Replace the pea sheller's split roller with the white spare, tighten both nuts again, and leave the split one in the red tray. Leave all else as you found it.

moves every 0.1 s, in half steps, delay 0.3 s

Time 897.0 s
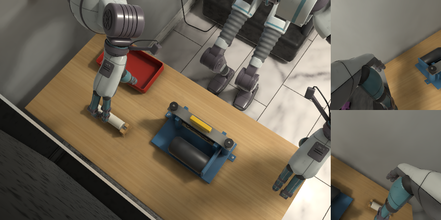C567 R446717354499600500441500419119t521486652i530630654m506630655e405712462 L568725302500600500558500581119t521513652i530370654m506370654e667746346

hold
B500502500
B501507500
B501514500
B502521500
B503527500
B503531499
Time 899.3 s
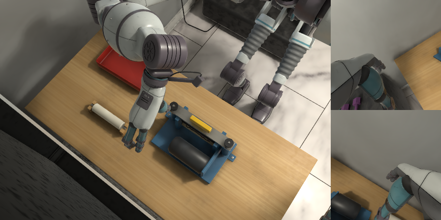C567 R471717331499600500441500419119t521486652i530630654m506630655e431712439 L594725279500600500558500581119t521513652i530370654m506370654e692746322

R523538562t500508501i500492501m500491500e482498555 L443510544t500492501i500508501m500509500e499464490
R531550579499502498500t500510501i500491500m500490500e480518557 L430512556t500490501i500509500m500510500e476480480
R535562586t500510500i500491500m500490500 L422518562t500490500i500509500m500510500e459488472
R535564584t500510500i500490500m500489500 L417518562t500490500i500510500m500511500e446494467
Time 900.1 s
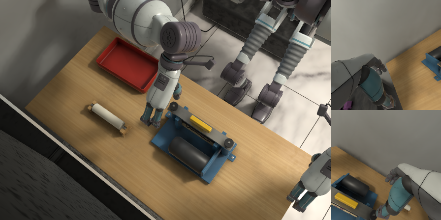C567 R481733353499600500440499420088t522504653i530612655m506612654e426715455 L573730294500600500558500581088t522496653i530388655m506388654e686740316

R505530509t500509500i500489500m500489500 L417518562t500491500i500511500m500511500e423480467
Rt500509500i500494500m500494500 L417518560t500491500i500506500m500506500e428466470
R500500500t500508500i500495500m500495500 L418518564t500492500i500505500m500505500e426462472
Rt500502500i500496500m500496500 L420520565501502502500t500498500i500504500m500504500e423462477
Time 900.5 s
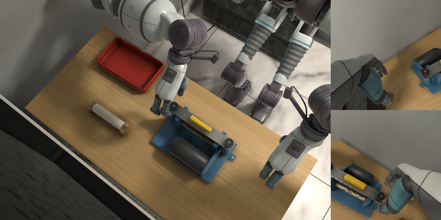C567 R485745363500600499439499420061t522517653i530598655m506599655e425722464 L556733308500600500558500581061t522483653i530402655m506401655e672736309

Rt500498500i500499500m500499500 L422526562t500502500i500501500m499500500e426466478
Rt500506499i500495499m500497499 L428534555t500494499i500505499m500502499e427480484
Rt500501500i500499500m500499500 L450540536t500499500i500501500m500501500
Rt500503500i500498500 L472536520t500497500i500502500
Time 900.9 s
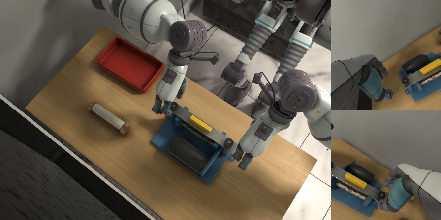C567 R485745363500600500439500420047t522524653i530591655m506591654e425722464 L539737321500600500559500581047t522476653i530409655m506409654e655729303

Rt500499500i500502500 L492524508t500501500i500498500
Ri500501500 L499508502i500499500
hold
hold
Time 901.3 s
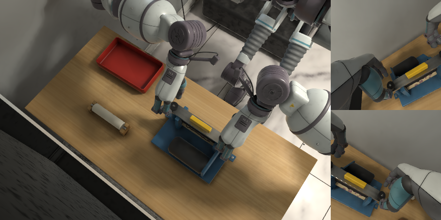C567 R485745363500600500439500420043t522526653i530589655m506590654e425722464 L530745328500600500559500581043t522474653i530411655m506409654e644728301

hold
L500500500
L500502500
R500502500
Re501494502 Le502492501
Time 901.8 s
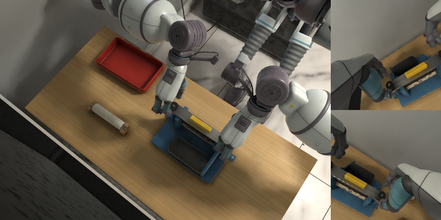C567 R485745363500600500439500420044t522526653i530590655m506590654e425722465 L529745328500600500559500581044t522474653i530410655m506409654e644729301

R500502500e501490504 Le505486505
Re504486507 L500500500e508484506
Re505486509 Le510486508
R500504500e505484509 Le510484508
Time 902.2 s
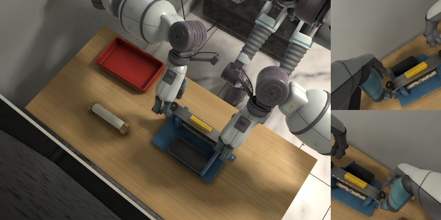C567 R485745363500600500439500420044t522526653i530590655m506590654e425722465 L529745328500600500559500581044t522474653i530410655m506409654e644728301

Re505482509 Le510482508
Re505482509 L500502500e510482508
Re505482509 Le510482508
R500502500500500500500e505482509 Le508484508
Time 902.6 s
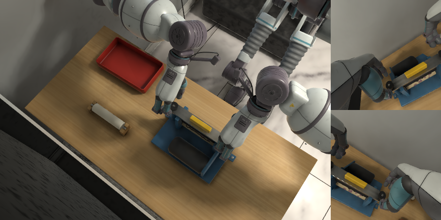C567 R485745363500600500439500420044t522526653i530590655m506590654e425719466 L529745328500600500559500581044t522474653i530410655m506409654e646725302

Re505482509 Le508482508
Re505480509 Le508480508
Re505480509 Le508480508
Re505480509 Le508480508
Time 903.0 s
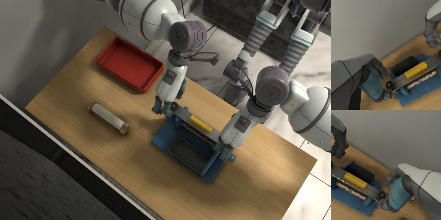C567 R485745363500600500439500420044t522526653i530590655m506590654e426715468 L530746328500600500559500581044t522474653i530410655m506409654e648721304

R500500500e505480509 Le508480508
Re505480509 L500500500e508478508
Re505478509 Le508478508
Re505478509 Le508478508
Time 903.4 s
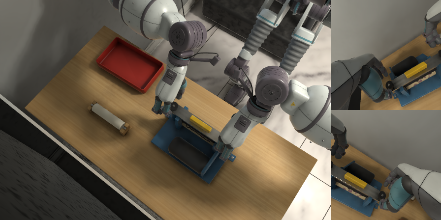C567 R485746363500600500439500420044t522526653i530590655m506590654e427711470 L529746328500600500559500581044t522474653i530410655m506409654e650717305

Re505478509 L500500500e508478508
Re506478509 Le508476508
R498498501e506476509 L500498500e509474510
Re506474509 Le509474510
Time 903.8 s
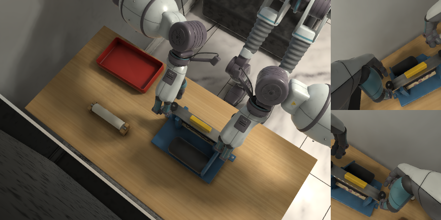C567 R485746363500600500440500420044t522526653i530590655m506590654e428706472 L529746328500600500559500581044t522474653i530410655m506409654e651713307

R500498500e506480507 Le506480507
Re503488503 L500500500
hold
hold
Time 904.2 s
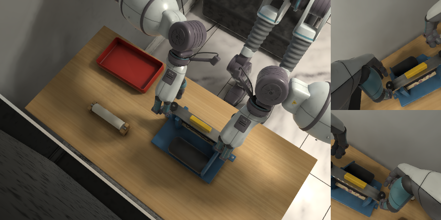C567 R485745363500600500439500420044t522526653i530590655m506590654e429701474 L529745328500600500559500581044t522474653i530410655m506409654e653708309

hold
hold
hold
hold
R502514499 L501512504
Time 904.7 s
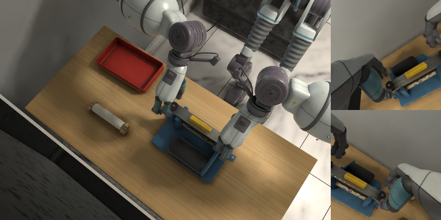C567 R485745363500600500439500420044t522526653i530590655m506590654e429700474 L529745328500600500559500581044t522474653i530410655m506409654e654706309

R504528501501500502500 L502524506
R502532501 L502528506
R498518499 L496518501
R477508490 L477508490
R456502481 L457502478
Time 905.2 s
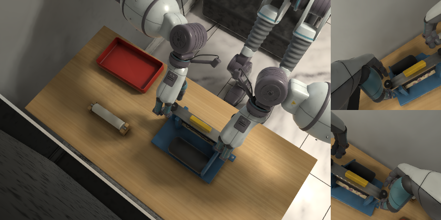C567 R486749363500600500439500420044t522526653i530590655m506590654e429702474 L530748328500600500559500581044t522474653i530410655m506409654e654707309

R453500478 L454500475e462498496
R462500475t499505500 L464500474e474494497
R479500468t501510500 L481500468500500500500t499491500
R496502464t503512499 L498504461t497489499
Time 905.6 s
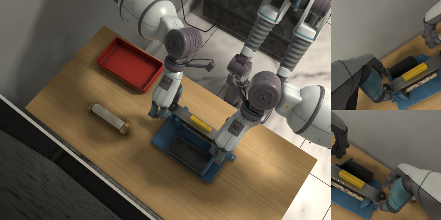C567 R481751361499600501440500420051t521519654i530590655m506590654e430702475 L525750326500600500559500580050t521480654i530410655m506409654e650709309

R515500465t506511499 L517502462t495488499
R530500471t506507499 L531502469t491491499
R540500485t510503500 L539502483t487497499
R541500499t509497501 L541502499t489504500
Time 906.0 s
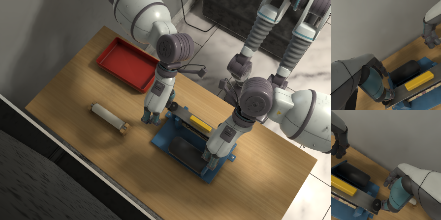C567 R476751356500600500440500420044t516526653i530590655m506590654e430702474 L520750321500600500559499581045t530475654i530410655m506409654e647709309

R531500516t506493502 L532502518t492508500
R518500528t502491502 L518500530t496510501
R501500535t499491502 L499498535t500509501
R485502535t496491501 L485500531t503508501e476500496
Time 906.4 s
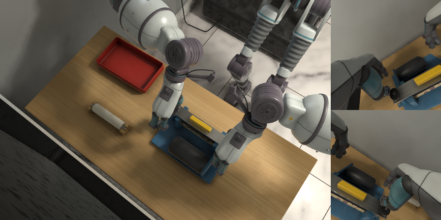C567 R483751353499600500440500420035t525534652i530590655m506590654e431703467 L528750318500600500559500581035t518465652i530410655m506409654e654708310

R472502526t493492501 L474500526t506506501e465500493
R462502514t490495500 L467500515t510501501
R460504498t488501500 L463500500t511497501
R465504485t489508499 L466500482t510493501
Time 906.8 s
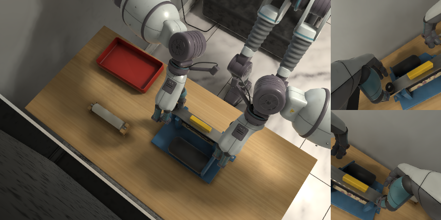C567 R484750359499600500440500420046t532523654i530590655m506590654e430703471 L528750324500600500559500580048t512478652i530410655m506409654e654708310

R478502471t492512499 L479502468t506489500
R494500464t498513499 L496502464t502488499
R513498465t502511499 L515500465t498489499
R528498474t506509499 L530500471t494492499
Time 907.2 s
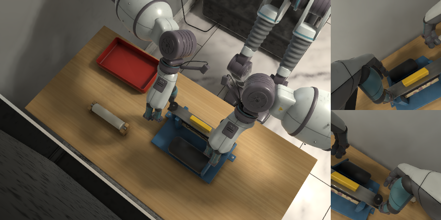C567 R477751359500600500439500420053t517517654i530590655m506590654e429702476 L521750325500600500560500580052t525483654i530410655m506409654e647709309

R538500486t509505500 L537500484
R541500499t510498501 L541502497t488503500e539492506
R535502515500500500500t510492502 L533504516t488509501e528494505
R522502529t508487503 L522504529t491515502e513496503
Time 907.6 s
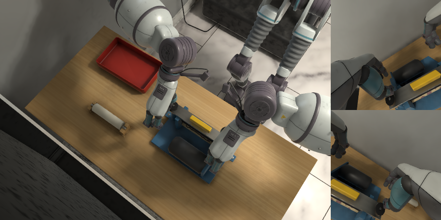C567 R479751353500600500440500420036t513534651i530590655m506590654e430703470 L523750319500600500559500581034t531464652i530410655m506409654e650709309

R503504536t503485503 L504502538t496516502
R485504537t498485503 L487500537t500515502
R472502528t494488502 L472500528t504510502
R463502516t491492501 L465500516t507505501
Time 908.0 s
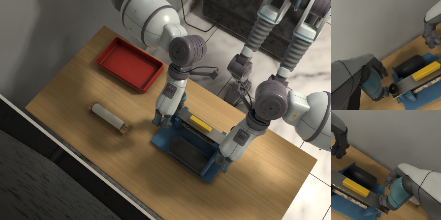C567 R485750355499600500440500420036t528534652i530590655m506590654e431703468 L529750321500600500559500581038t515468652i530410655m506409654e656707310

R462502498t490500499 L464502497t509500501
R466502482t490506499 L468502482t508495500
R480500470t493510499 L481500468t506491500
R494500462t497513499 L496500462t502487499
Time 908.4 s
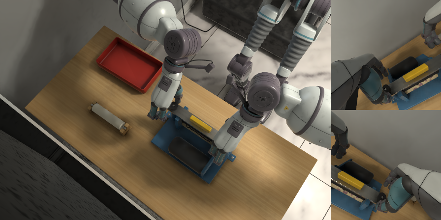C567 R480751361500600500440500420056t526514655i530590655m506590654e430703475 L524750326500600500560500580055t516485654i530410655m506409654e650709309

R511500464t502513499 L512500461t498486499
R527498470t507512499 L527502468t493487499e536488503
R538500486t509507500 L538502481t490492499
R544498501t512502501 L543502499t488500500
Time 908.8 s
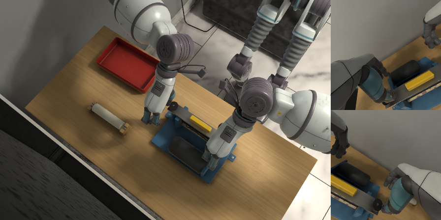C567 R476751356500600500440500420049t512521653i530590655m506590654e430702474 L520750321500600500559500581049t531479654i530410655m506409654e647709309

R536500519t510496501 L538504519t488507501
R523502531t507490502 L523504533t491512502
R504502538t502487502 L505502540t495515502
R487502537t497487502e491490537 L487500537t500513501
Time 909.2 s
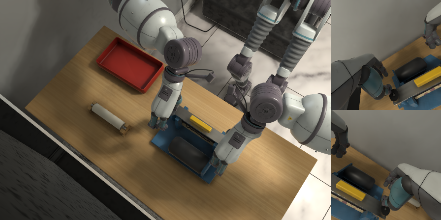C567 R483750353500600500440500420032t522538651i530590655m506590654e431703468 L527750318500600500559500581030t523460651i530410655m506409654e654707310

R472502528t493489502 L472502528t504510501
R462502514t490492501 L464502514t507505501
R460502496t490500500 L464502495t509500501e464500495
R466504480t493505499 L470502479t507495500e476496496
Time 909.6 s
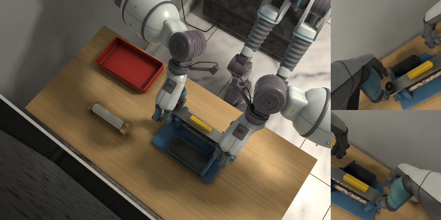C567 R484750359500600500440500420045t532524653i530590655m506590654e430703471 L528750325500600500559500580047t512477653i530410655m506409654e654708310

R481502468t497508499 L483502467t504492500e491490496
R498502463t500508499 L498502461t500491499e508494500
R514500467t504507500 L515500463t497492499e525494501
R528500474t507505500 L528500472t492494499
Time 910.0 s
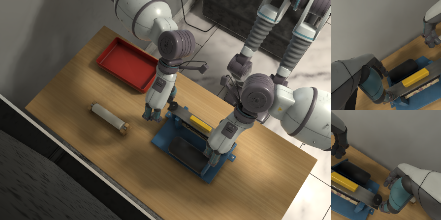C567 R477751359500600500440500420051t517519653i530590655m506590654e429701476 L521750324500600500559500580052t525482654i530410655m506409654e647709309

R539502490t508500501 L538502488t490500500
R542500503t508495502 L540502504t491506501
R535502522t506491502 L535502522t494510502
R522502537t502489502 L522502537t498512502
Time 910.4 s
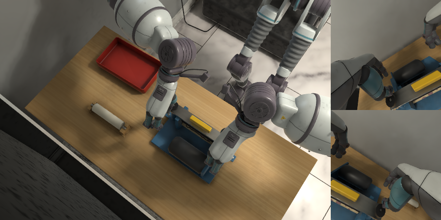C567 R479751352500600500440500420036t517533652i530590655m506590654e430702470 L523750318500600500559500581035t525465652i530410655m506409654e650708309

R511500551t498491501 L510500553t501509501
R504498555t496494500 L503498557t503505501
R504500536t496498500 L500498539t503501500
R502500514t497502499 L502500514t503498500
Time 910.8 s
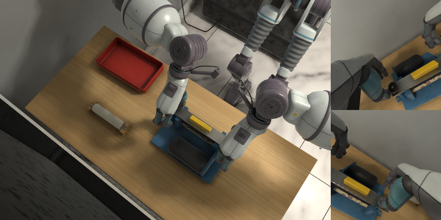C567 R486750357499600500440500420044t526525654i530590655m506590654e431703468 L530750322500600500559500581045t516475653i530410655m506409654e656708310

R504500501t498503500 Lt502497500
Rt499503500
Rt500502500i500498500m500498500 Lt501497500i500502500m500502500
R498500501t500505500i500495500m500495500 Lt501494500i500505500m500505500
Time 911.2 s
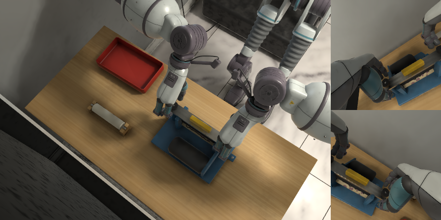C567 R486750363500600500440500420047t522523653i530590655m506590654e430703474 L529750329500600500559500581046t520477654i530410655m506409654e654709310

Rt500508500i500492500m500492500 L500500500t500492500i500508500m500508500
Rt500510500i500490500m500490500 L501500498t500490500i500510500m500510500e504492499
R500500500t500511500i500495500m500495500 Lt500495500i500505500m500505500
Rt500505500i500494500m500495500 Lt500495500i500506500m500505500
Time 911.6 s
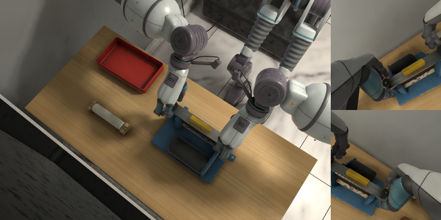C567 R486750363500600500440500420039t521528654i530587655m506587654e430703474 L530750329500600500559500580038t521471654i530413655m506413654e654709310

R498500501500498500500t500502499i500497499m500499500 L500500500500498500500t500496499i500503499m500501500
R498500501500484500500t501507497i500493498m500498499 L500500500500484500500t501490497i500507498m500502499
R498500501500470500500t501514496i500490497m500497498 L500500500500470500500t502485495i500510496m500503498
R498498501500462500500t502516496i500490497m500496498 L498498501500462500500t502484495i500511496
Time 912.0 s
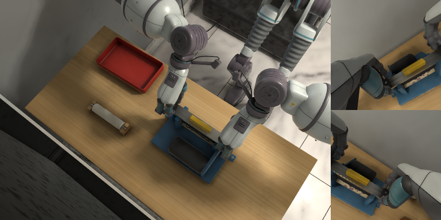C567 R486750363500600500440500420023t521535654i530580655m506579655e430703474 L530750329500600500559500581024t521465654i530420655m506421655e654708310

R498496501500460500500i500489497m500496499 L498496501499460498500i499513497m500504499
R498492499498462499500t502515496i499488497 L499494498499462498500e449502495
R498492499498466499500 L499494498499466498500e455490493
R498494501499478498500 L500494500499478498500t502485496
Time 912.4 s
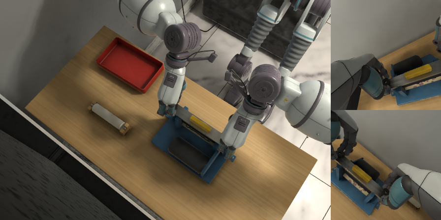C567 R486750363499600501458500409021t521537653i530579655m506577653e429701479 L530749329499600501541500591021t521463653i530420654m506423653e649710309

hold
R499498498
hold
R499496498 L500498500
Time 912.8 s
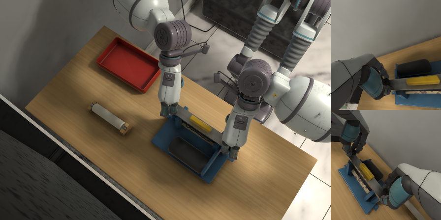C567 R486749363500600500477500403020t522537653i530579655m506576654e429699485 L530748329500600500522500598021t521463653i530420655m506424654e641710308

R500486500 L500488500e499484496
R498472501 L501474498e502462491
R489464507500506500500 L510464491500508500500e520444490
R479464516500516500500 L523464486500516500500e546450494
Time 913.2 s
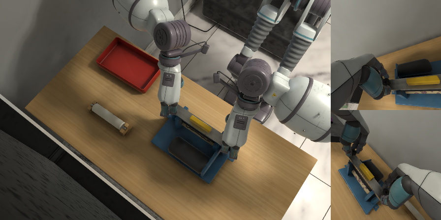C567 R486749363500600500477500403020t522537653i530578655m506576654e429699485 L530748329500600500522500597021t521463653i530420655m506424654e640710308

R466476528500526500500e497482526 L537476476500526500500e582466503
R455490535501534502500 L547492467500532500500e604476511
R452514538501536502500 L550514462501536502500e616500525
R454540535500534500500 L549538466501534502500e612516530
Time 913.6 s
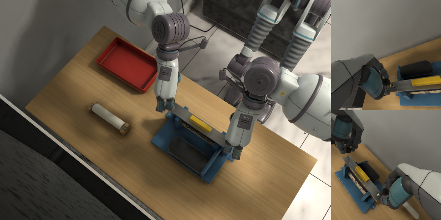C567 R483742365500600500470500405020t522537653i530579655m506576654e428696486 L532741326500600500530500596021t521463653i530421655m506424654e644701307

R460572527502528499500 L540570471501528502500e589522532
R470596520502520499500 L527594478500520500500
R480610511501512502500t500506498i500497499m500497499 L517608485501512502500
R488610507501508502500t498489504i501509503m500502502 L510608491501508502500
